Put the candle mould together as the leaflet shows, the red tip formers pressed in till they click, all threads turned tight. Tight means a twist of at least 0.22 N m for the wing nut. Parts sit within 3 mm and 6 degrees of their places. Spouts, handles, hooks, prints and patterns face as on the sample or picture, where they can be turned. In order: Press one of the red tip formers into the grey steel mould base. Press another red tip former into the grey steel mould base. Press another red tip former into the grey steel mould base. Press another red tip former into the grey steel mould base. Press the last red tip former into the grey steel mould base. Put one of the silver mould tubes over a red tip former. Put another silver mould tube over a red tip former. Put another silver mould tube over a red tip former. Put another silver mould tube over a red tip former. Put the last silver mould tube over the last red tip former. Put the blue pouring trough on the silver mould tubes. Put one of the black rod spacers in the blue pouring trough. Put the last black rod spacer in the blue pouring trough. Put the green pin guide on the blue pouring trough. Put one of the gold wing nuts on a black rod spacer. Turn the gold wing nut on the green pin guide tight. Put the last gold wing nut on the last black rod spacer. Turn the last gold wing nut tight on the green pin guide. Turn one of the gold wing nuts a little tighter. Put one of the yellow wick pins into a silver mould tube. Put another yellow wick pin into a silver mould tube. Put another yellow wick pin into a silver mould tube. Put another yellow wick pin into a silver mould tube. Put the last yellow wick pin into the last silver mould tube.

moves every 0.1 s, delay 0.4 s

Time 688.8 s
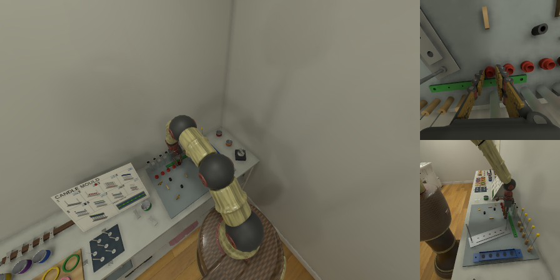C550 R435751402500600500414501448028e474600346

hold
R502499499
hold
hold
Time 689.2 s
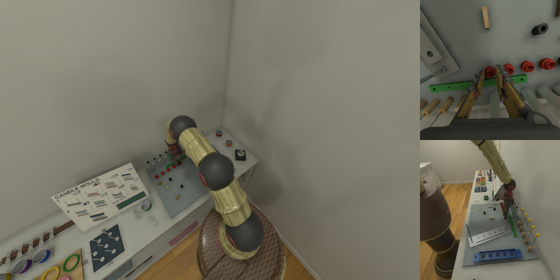C550 R435751402501600500414501448027e474601346

hold
hold
R501498500
R501494500
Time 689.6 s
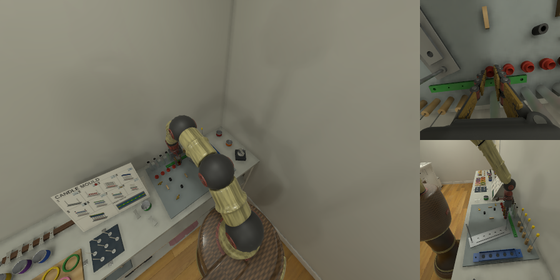C550 R435751402501600500414501448019e474601346

R502488500
R504478500
R508469500500501500500
R517461503500503500500
R527458505500505500500
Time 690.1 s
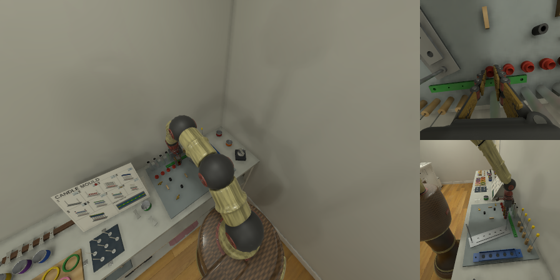C550 R435751402501600500414501448019e474600346

R535457507499506500500
R538457507499506500500
R539457507499506500500
R538458507500507500500
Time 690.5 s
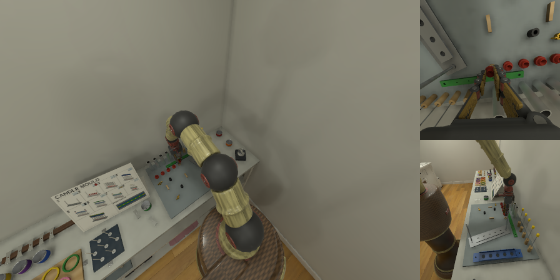C550 R439740402500600501413501450019e478591344

R536459507500507499500
R534461506500506499500
R528467505499505499500
R522476504499504499500
